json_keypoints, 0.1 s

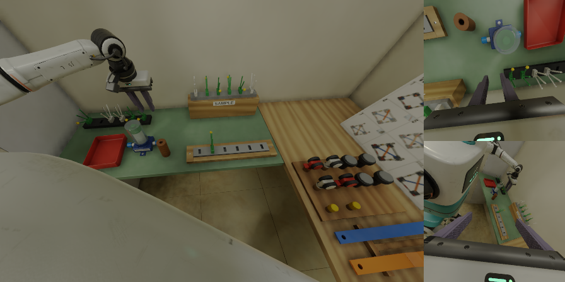R 268 -194 416, 17 80 -57, 92 8 39, 128. L 473 485 142, 19 11 -98, -50 87 0, 34. Base. Head 24 51. Camera 139 31 530, 57 25 -78, 41 -91 0
{"right": {"points": [247.1, -290.6, 484.8, 199.9, -200.2, 387.5, 335.8, -188.6, 444.8]}, "left": {"points": [449.6, 472.5, 259.0, 459.5, 508.8, 141.9, 486.2, 462.1, 142.1]}, "base": [0.0, 0.0, 0.000], "head": [0.420, 0.898]}

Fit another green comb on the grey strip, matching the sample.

{"right": {"points": [246.9, -290.4, 484.9, 199.8, -200.1, 387.5, 335.7, -188.6, 444.8]}, "left": {"points": [429.2, 518.0, 255.9, 447.9, 559.4, 141.7, 474.5, 512.6, 141.8]}}
